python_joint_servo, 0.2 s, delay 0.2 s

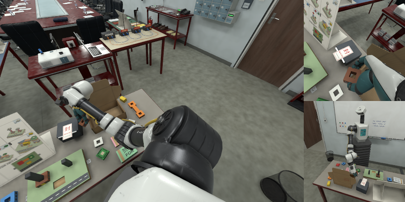R joints 32 9 85 21 -97 16, 542 -231 148, -30 33 -90, 94 -8 -34, 44, tips 15 18 124, 23 77 125, 7 78 125, -10 43 56, -22 41 51. Torso joints 426. Base. Head -65 48. Camera 27 -73 729, 28 -60 -75, -90 -43 0
arm.servo_j([0.560, 0.149, 1.477, 0.365, -1.693, 0.285])
arm.gripper.move(0.044)
arm.move_thumb(0.015, 0.018, 0.124)
arm.move_index(0.023, 0.077, 0.125)
arm.move_middle(0.007, 0.078, 0.125)
arm.move_ring(-0.010, 0.043, 0.056)
arm.move_little(-0.022, 0.041, 0.051)
torso.move(0.426)
base.move(0.000, 0.000, 0.000)
head.move(-1.126, 0.837)

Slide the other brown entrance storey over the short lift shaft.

arm.servo_j([0.662, 0.100, 1.312, 0.478, -1.669, 0.026])
arm.gripper.move(0.030)
arm.move_thumb(0.017, 0.044, 0.117)
arm.move_index(0.022, 0.063, 0.122)
arm.move_middle(0.006, 0.067, 0.122)
arm.move_ring(-0.011, 0.043, 0.056)
arm.move_little(-0.021, 0.041, 0.051)
base.move(0.000, 0.000, -0.001)
